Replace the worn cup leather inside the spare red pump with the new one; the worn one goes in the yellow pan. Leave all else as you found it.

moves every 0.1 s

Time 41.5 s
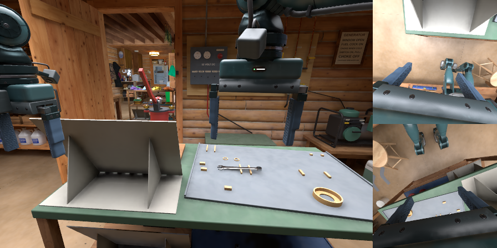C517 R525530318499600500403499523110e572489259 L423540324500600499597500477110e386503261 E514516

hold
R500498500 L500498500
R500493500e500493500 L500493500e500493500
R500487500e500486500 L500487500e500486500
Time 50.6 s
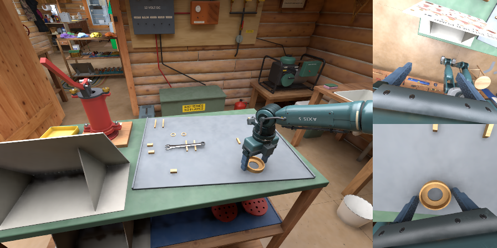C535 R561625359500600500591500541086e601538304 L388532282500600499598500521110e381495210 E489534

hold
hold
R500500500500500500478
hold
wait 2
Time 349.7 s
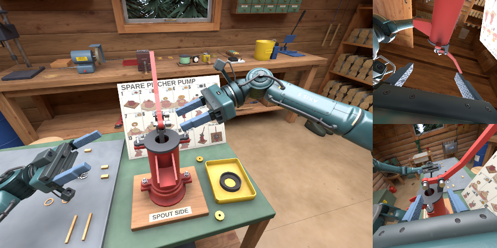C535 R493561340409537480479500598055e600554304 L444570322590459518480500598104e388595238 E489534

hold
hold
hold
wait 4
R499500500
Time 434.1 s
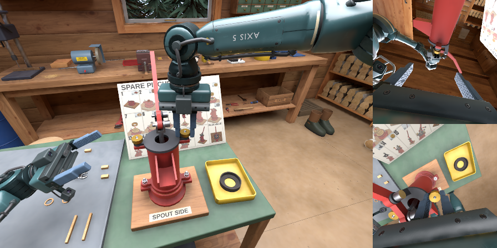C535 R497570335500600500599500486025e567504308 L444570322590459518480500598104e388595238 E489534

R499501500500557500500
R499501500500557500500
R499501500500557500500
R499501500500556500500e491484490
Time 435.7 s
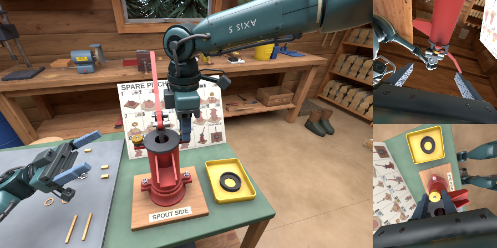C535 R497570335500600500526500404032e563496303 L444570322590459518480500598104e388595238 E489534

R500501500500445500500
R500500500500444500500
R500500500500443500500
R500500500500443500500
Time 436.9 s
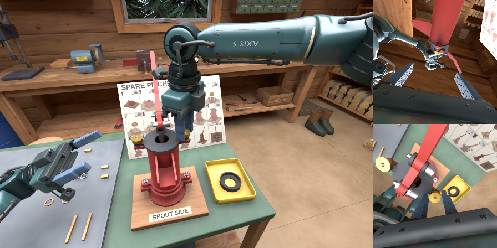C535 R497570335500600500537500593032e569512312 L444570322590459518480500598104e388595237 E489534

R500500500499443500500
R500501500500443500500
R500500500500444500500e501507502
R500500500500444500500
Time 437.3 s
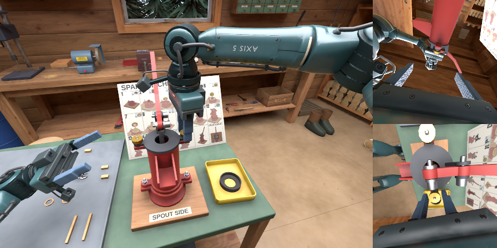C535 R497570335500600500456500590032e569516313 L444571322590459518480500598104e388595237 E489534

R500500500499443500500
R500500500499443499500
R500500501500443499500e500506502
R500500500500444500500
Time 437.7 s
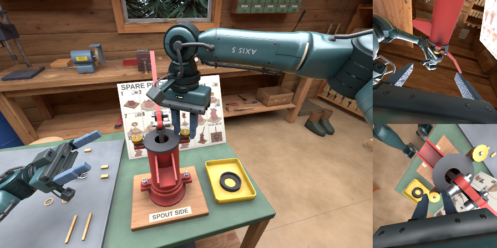C535 R496570335500600500407500537032e569519315 L444570322590459518480500598104e388595237 E489534

R500500500499444500500
R500501500499443500500
R500501500499443500500e499505502
R500500500500449500500
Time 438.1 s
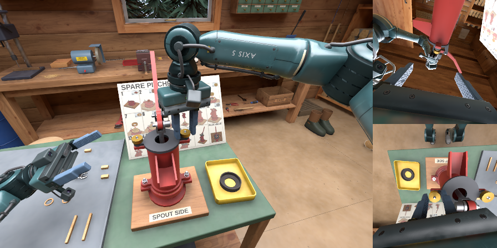C535 R497570335500600499415499447032e569523316 L444570322590459518480500598104e388595237 E489534

R500500500500469500500
hold
hold
hold
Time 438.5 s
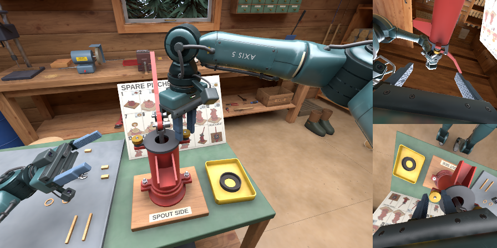C535 R497570335500600500433500426032e569524316 L444571322590459518480500598104e388595237 E489534

R500499500500500500467
hold
hold
hold
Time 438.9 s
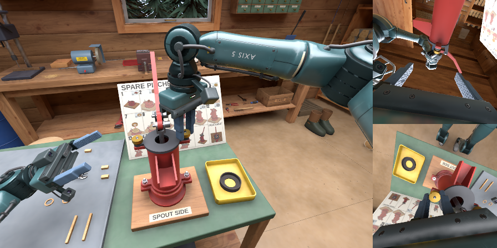C535 R496570335500600499433499426025e569524316 L444571322590459518480500598104e388595238 E489534

R500500500501505500500
R500500500501524500500
R500500500500542500500
R500500500500550500500
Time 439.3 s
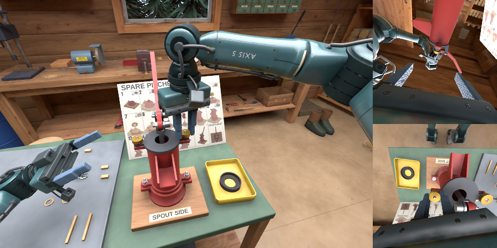C535 R497570335500600500408500460025e569523316 L444571322590459518480500598104e388595238 E489534

R500500500500552500500e500490497
R500500500501553500500
R500500500501553500500
R500500500500552500500
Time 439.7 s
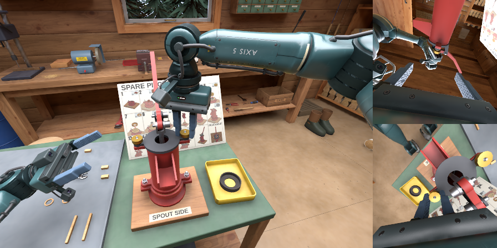C535 R497570335500600500406500535025e569519315 L444571322590459518480500598104e388595238 E489534

R499500500500552500500
R499500500500552500500
R499500500501552500500e499491497
R499500500501553500500
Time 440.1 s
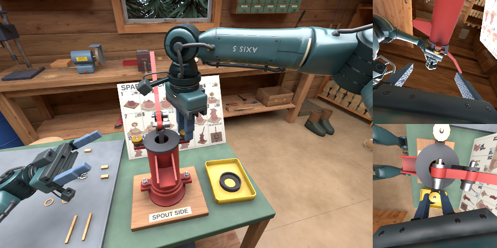C535 R497570335500600500457500590025e569517314 L444571322590459518480500598104e388595238 E489534

R499500500501553500500
R498500500501552500500e498489496
R498500500501552500500
R498499500501552501500
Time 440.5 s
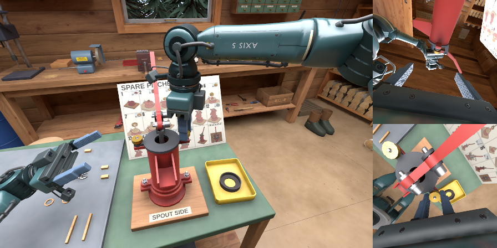C535 R497570334500600499533501595025e568513312 L444571322590459518480500598104e388595238 E489534

R498499501501552501500
R498499501501553500500e498488495
R499499501501548500500
R499499501501529500500
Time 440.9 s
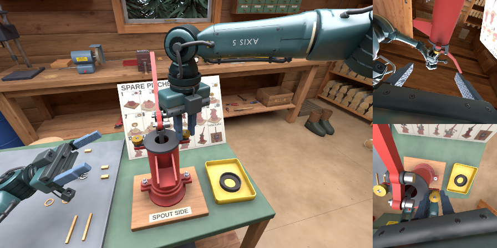C535 R497570334500600499586501551025e568509311 L444571322590459518480500598104e388595238 E489534

hold
hold
R499499501501501500500
R499499501501509500500
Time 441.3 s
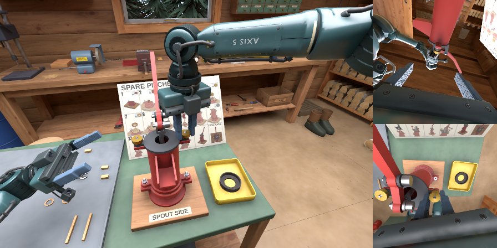C535 R497570334500600499589501545025e568509310 L444571322590459518480500598104e388595238 E489534

R499499501501517500500
R499499501501520500500
R499499501501521499500
R499499501501520499500
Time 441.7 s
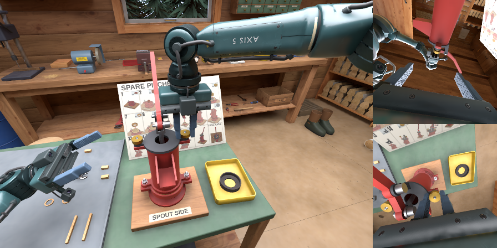C535 R497570334500600499599500517025e567507310 L444571322590459518480500598104e388595238 E489534

R499499501501519500500
R499499501501518500500
R499499501501518500500
R499499501501518500500
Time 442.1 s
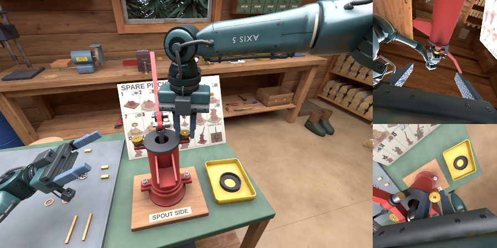C535 R497570334500600499599500490025e567506309 L444571322590459518480500598104e388595238 E489534

R499499501501518500500e497493496
R499499501501518500500
R499499501500518500500
R499499500500518500500
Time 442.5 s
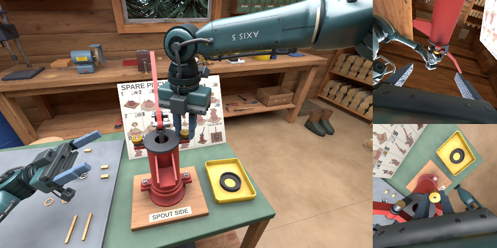C535 R497570335500600500594500467025e566503308 L444570322590459518480500598104e388595238 E489534

R499499500500518500500
R499499500500514500500
R499499500500509500500
R499499500500507500500
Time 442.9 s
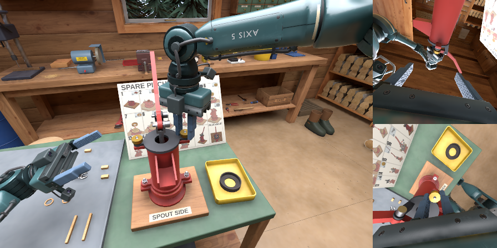C535 R497570334500600500585500448025e566502307 L444570322590459518480500598104e388595238 E489534

R500500500500498500500
hold
hold
hold
hold
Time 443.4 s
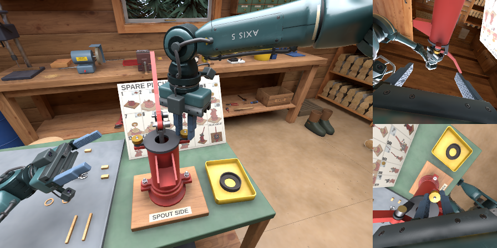C535 R497570334500600500586500450025e566502307 L444570322590459518480500598104e388595238 E489534

R500500500500499500511
hold
hold
hold
R500495500
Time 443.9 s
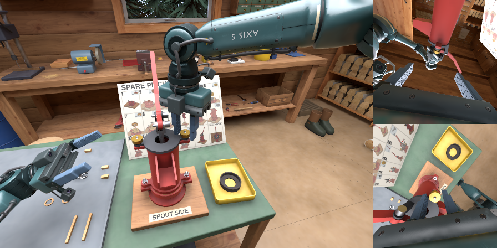C535 R497570334500600500587500450036e566502307 L444570322590459518480500598104e388595238 E489534

R500482500
R500468499
R502460496
R506459490
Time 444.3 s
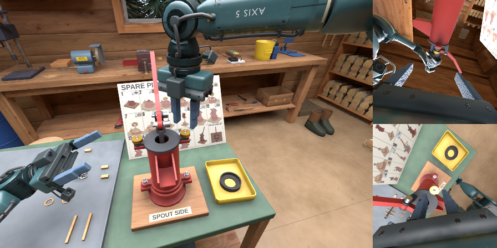C535 R497558334500600500587500451036e567498305 L444571322590459518480500598104e388595238 E489534

R514467479
R520477469
R523486463
R524490461e530491480
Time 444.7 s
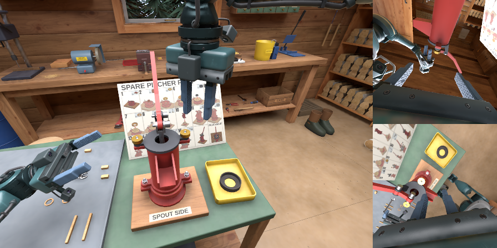C535 R504547322499600500587500450036e576494298 L444570322590459518480500598104e388595238 E489534

R525492461
R523493464
R518495471
R512497481
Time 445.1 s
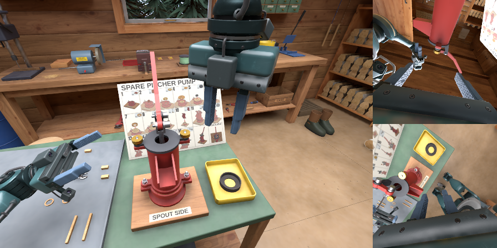C535 R514544308499600500587501450036e588492290 L444571322590459518480500598104e388595238 E489534

R505499491
R501500497
hold
R500500500
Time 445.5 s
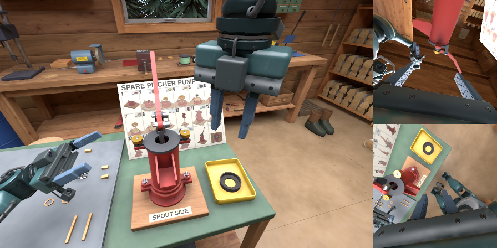C535 R515544305500600499587500450036e589492289 L444571322590459518480500598104e388595237 E489534

hold
hold
hold
hold
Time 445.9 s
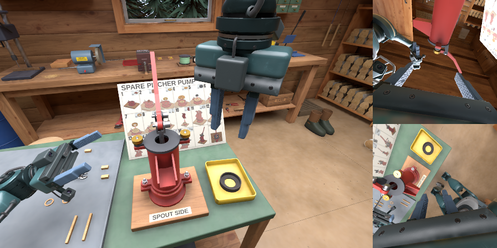C535 R515544305500600499587500450036e589492289 L444571322590459518480500598104e388595238 E489534

hold
hold
hold
hold
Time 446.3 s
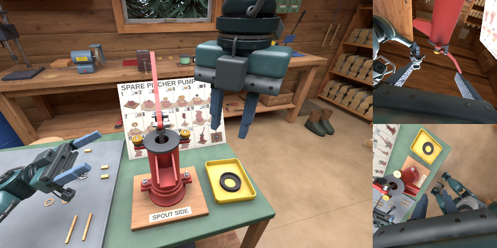C535 R515544305500600499587500450036e589492289 L444571322590459518480500598104e388595238 E489534

done
